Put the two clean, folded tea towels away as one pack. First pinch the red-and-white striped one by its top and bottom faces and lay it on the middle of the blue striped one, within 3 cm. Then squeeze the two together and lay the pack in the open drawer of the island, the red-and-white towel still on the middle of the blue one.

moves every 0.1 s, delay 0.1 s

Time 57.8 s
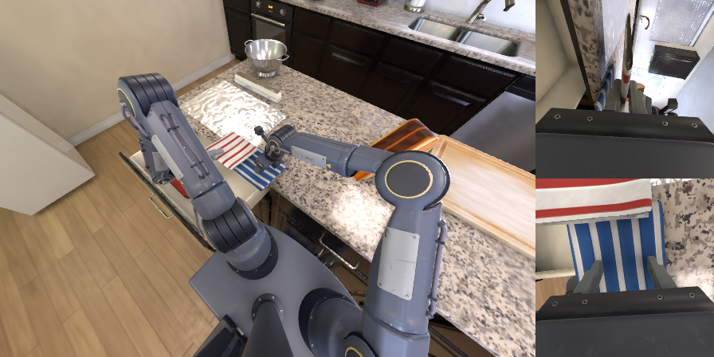C560 R495650359471592526568500574068e563565292 L457641369586513550509401511011e436561341

hold
hold
R499491499
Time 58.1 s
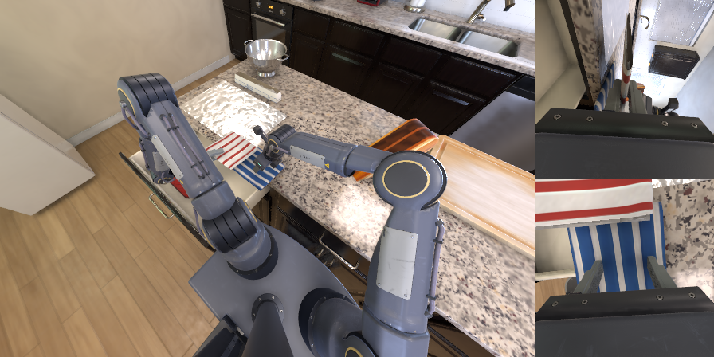C559 R495650359471592526568500574068e563566292 L457641369586513550509401511011e436561341

R502480500500500500540 L501499498
R513469507500501500540 L508498493500500500500
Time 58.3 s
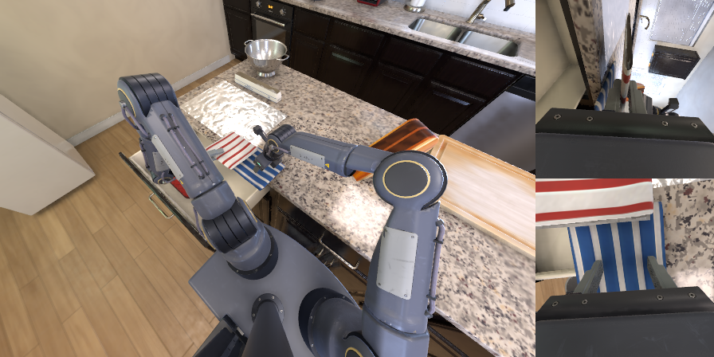C560 R495649359471592526568500574068e563565292 L457641369586513550509401511011e436561341

R526465514499502499540 L518496488499500501500
R535468519499503499540 L530495483499501501500
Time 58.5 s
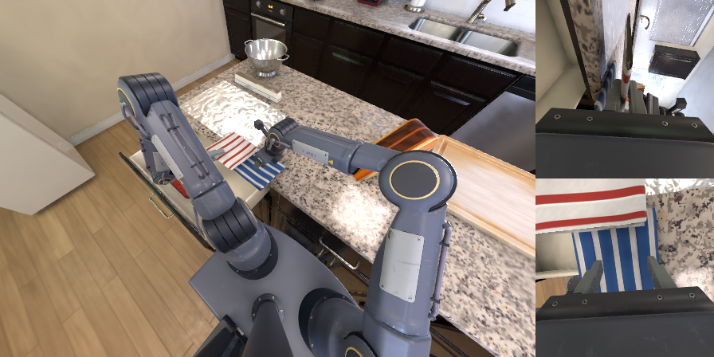C560 R498642361472592526568500573068e565563290 L458641368586513550509401511011e437560341

R539472522499503499533 L537495478499502501500
R539475522499503498500 L540495476498502501500
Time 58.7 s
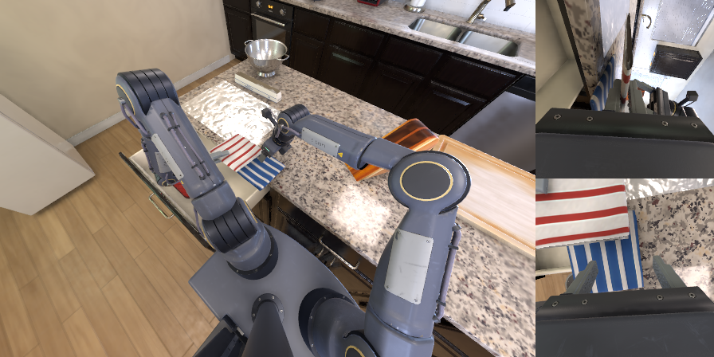C560 R505635365473593526570500572092e568563290 L464640365586514549510401512011e439557339

R536478521499503498500 L539495477498502502500
R528482516499502499500 L535498479498502502500
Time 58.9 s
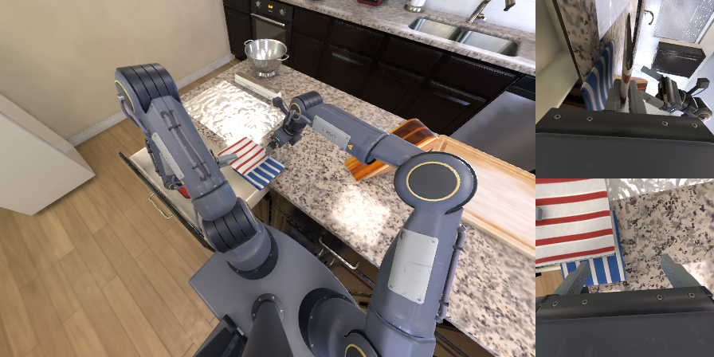C560 R513630371475593525571500570110e570564290 L473639360586516548511401513011e441554338

R518488509499501499500 L529502483497501503535
R508494504 L519504489497500503500
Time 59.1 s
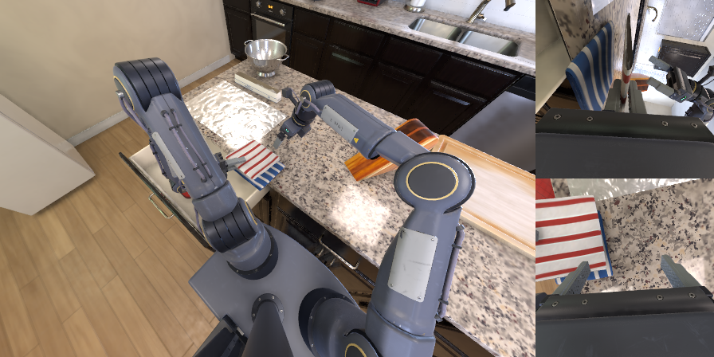C560 R520626375476594525572500569110e571565290 L481638356587518547513402515011e443551336

L510504493498500502500
L504502497
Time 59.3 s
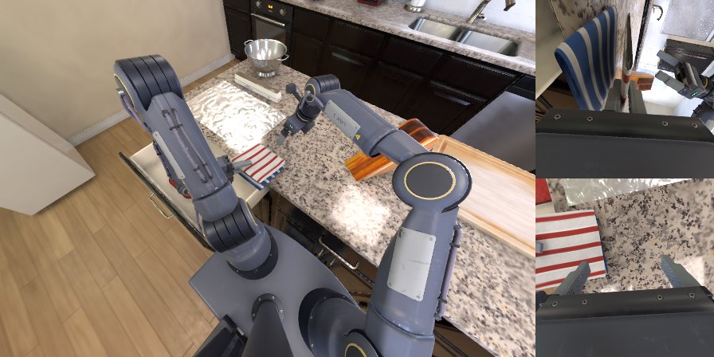C560 R522624376476594524573500569110e570566291 L486639353586522546515403517011e445550336

L501501498499501500500
hold
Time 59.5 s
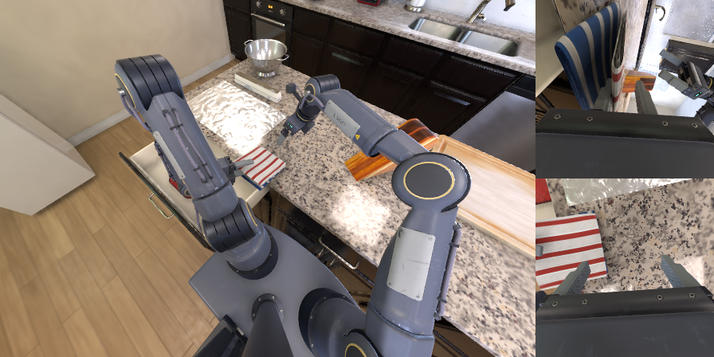C560 R522624376477594524573500569110e570566291 L487640353586523546516403518039e445550336

L500499499
hold
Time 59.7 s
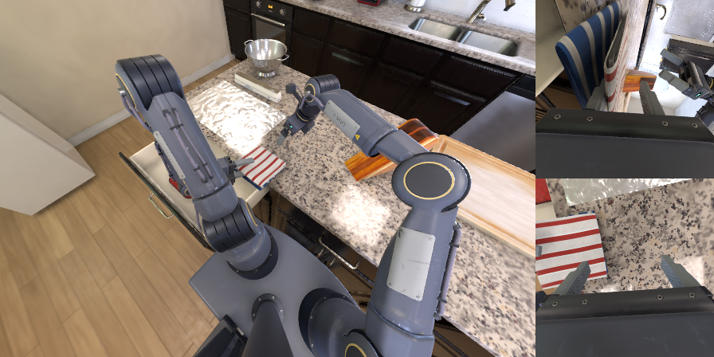C560 R522624376477594524573500569110e570566291 L487640353586523545516403518046e445550336

hold
L501499499496500504500
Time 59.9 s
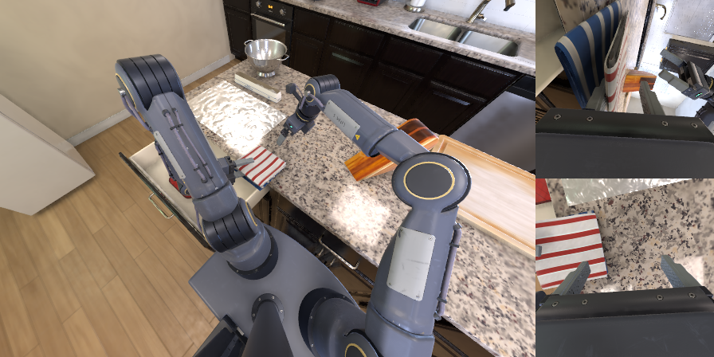C560 R522624376477594525573500569110e570566291 L487640353586523545516403518046e445550336

L501499500491500509500
L501499499488500511500
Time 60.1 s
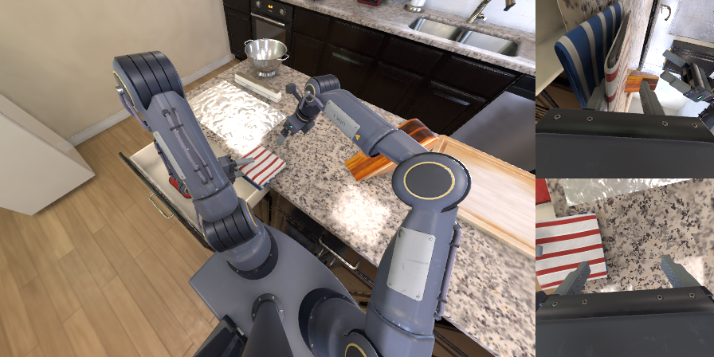C560 R522624376477594524573500569110e570566291 L487640353585529544520405523046e447548334

L498500496487500511500
L491500489489500510500
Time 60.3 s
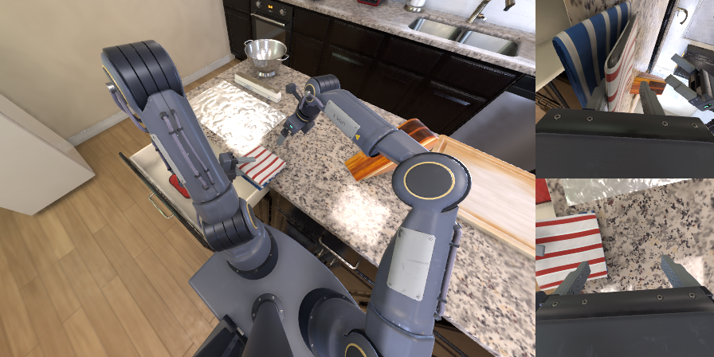C560 R522624376477594525573500569110e570566291 L487640353582540541528409532046e450541327

L483500482491499509523
L478501475
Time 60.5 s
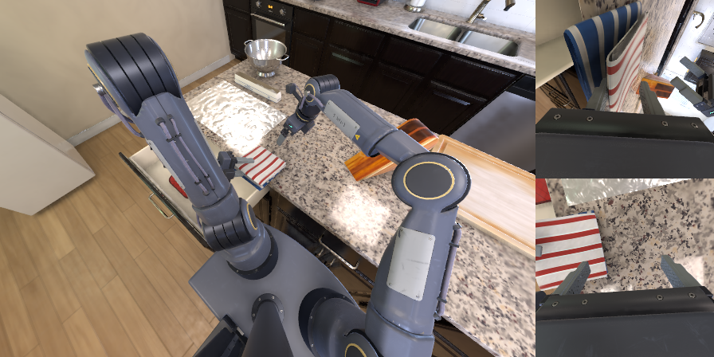C560 R522624376477594524573500569110e570566291 L484641350579549537534415539046e453537320

L477502473501500499500
L482505484507501494500
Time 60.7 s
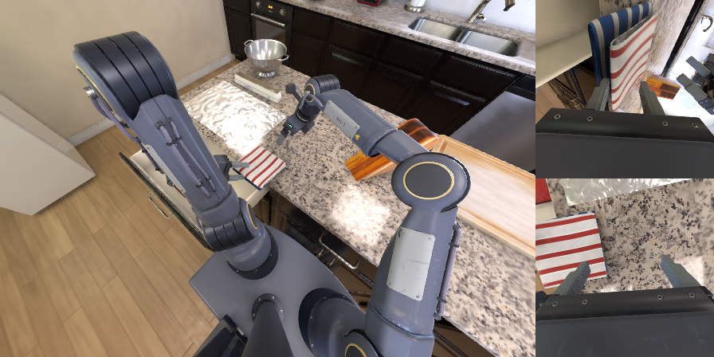C559 R522624376477594525573500569110e570566291 L478641343578550537535416540046e452536318

L489509496511501490500
L493510501513501488500
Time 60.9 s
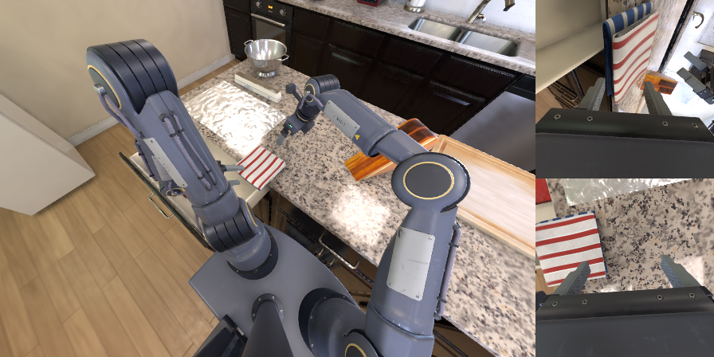C559 R522624376477594525573500569110e570566291 L476642342580545539532412535066e450539323

L493510501514500488500
L493509501514500488500
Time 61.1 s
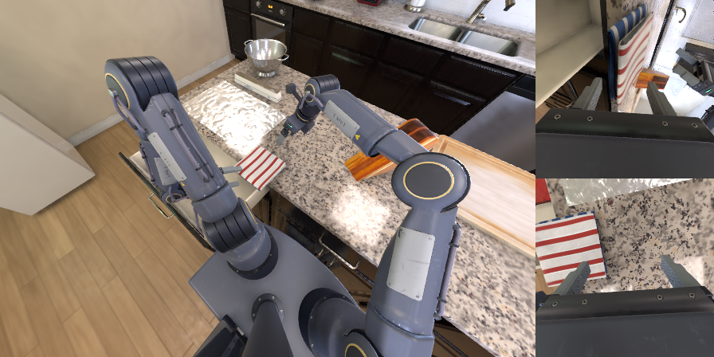C560 R522624376477594525573500569110e570566291 L474645343585530544521405524069e440554336

L493509500513500488500
L494507500511499491500
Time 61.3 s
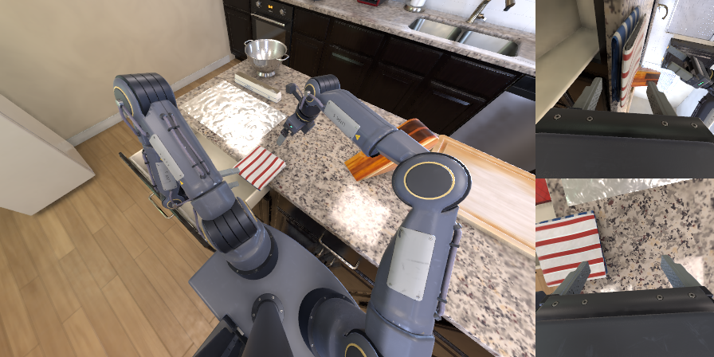C560 R522624376477594525573500569110e571566291 L472648343587517546512402514069e433564341

L496505499508499493500
L498502499504500496500
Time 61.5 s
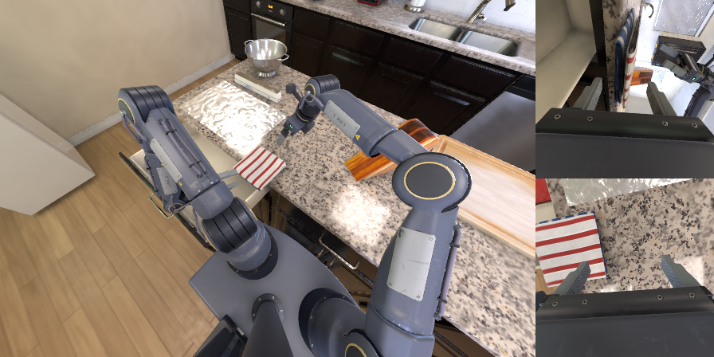C560 R522624376477594525573500569110e571566291 L471649343587511547508401509069e431568342

hold
hold
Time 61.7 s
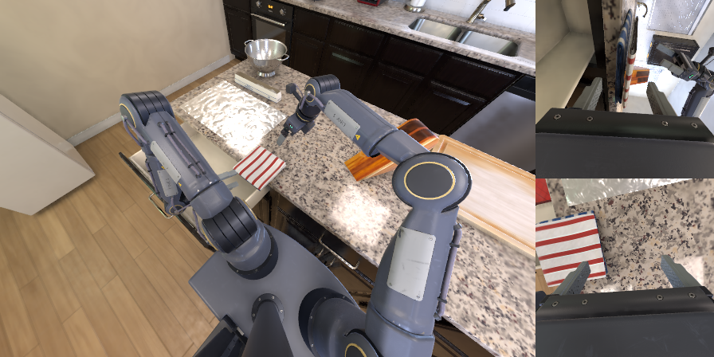C560 R522624376477594525573500569110e571566291 L471649344588508547505400506069e428572343

hold
hold
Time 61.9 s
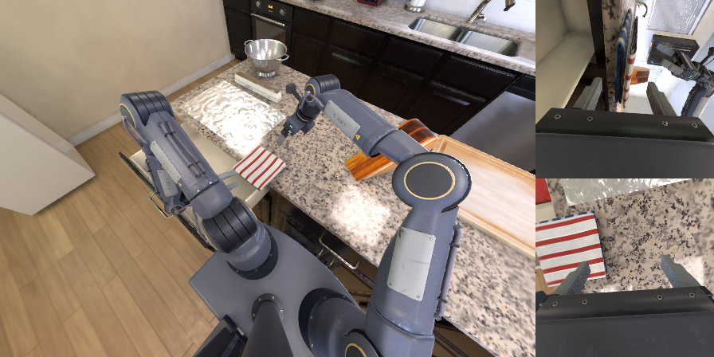C560 R522624376477594525573500569110e571566291 L471649344588508547506400507069e428572343

hold
hold
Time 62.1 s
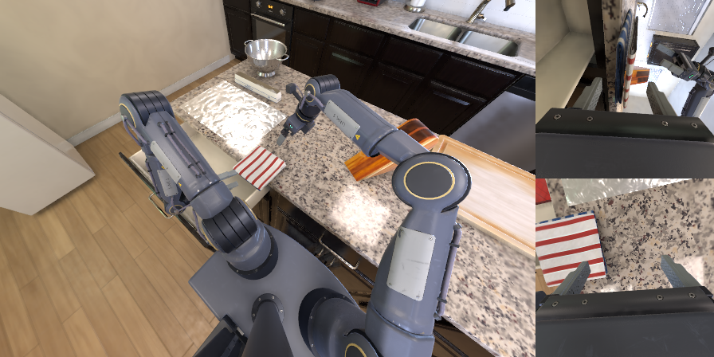C560 R522624376477594525573500569110e571566291 L471649344588508547506400507069e428572343

hold
L502499499
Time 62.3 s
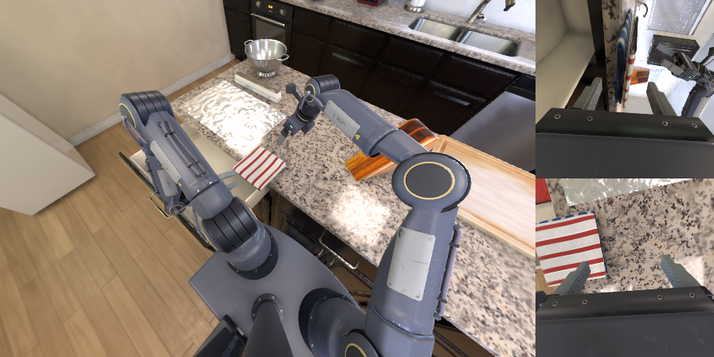C560 R522624376477594525573500569110e570566291 L471649344588508547506400507069e428572343

L509499504
L518499509
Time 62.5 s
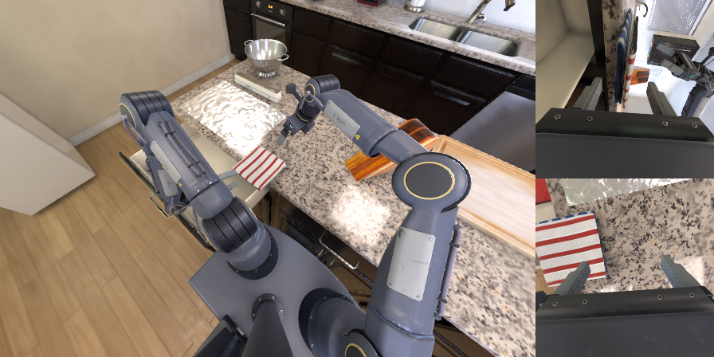C560 R522624376477594525573500569110e571566291 L472649344588508547506400507069e429572343

L526499513
L529500514500500500460
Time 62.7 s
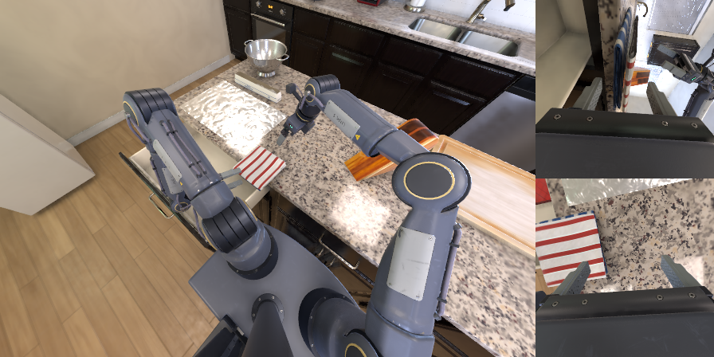C560 R522624376477594525573500569110e571566291 L477649347588508547506400507069e430571344

R500499498 L524500512500500500460
L517499507500500500460
